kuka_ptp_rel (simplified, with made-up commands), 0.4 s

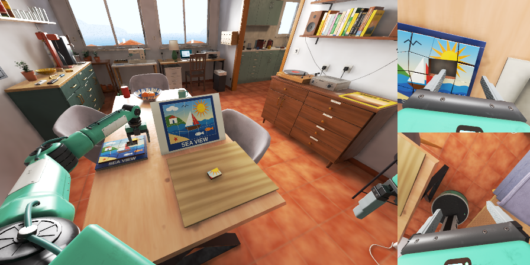R joints 101 65 -79 128 -73 103 -115, 425 -285 253, 0 0 -100, 0 -100 0, 110. L joints 54 64 -49 68 74 -92 43, 600 639 32, -1 -1 -100, 71 -71 0, 86. Torso joints 533. Base. Camera 134 37 580, 74 34 -58, 41 -91 0

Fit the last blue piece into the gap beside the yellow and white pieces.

L: PTP_REL {A1 0.63, A2 0.08, A3 0.17, A4 0.08, A5 -0.04, A6 -0.82, A7 -0.04}
